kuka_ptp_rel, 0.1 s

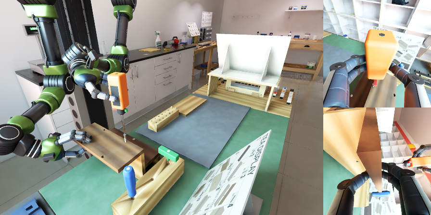R joints 53 -3 90 48 -102 -105, 420 -320 142, 56 83 1, 0 -1 100, 8, tips 0 -13 144, 12 12 146, -12 12 146. L joints -63 23 91 -45 -55 150, 530 -240 330, 87 27 -41, 30 -95 1, 35, tips 0 26 145, 12 -26 145, -12 -26 145. Torso joints 727. Base. Camera 932 -538 534, -55 70 -46, 79 61 -1

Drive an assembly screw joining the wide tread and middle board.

R: GRIP(0.0)
L: PTP_REL {A1 0.00, A2 0.01, A3 -0.11, A4 -0.05, A5 0.08, A6 0.09}
L: GRIP(19.8)
